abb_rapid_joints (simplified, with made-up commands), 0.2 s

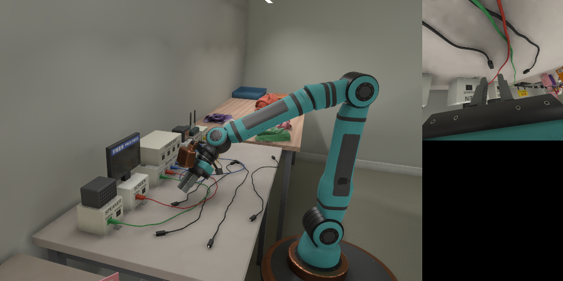R joints -39 -9 126 47 32 -68, 469 442 65, 21 67 -71, -95 30 0, 23. Camera -219 1264 602, 54 -78 -31, -81 -58 4
MoveAbsJ [-38.9,-8.8,125.9,47.5,32.1,-67.8], v10, fine, tool0;
g_MoveTo 23.0;

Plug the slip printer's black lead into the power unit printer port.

MoveAbsJ [-40.0,-5.2,126.5,52.6,29.4,-73.6], v200, fine, tool0;
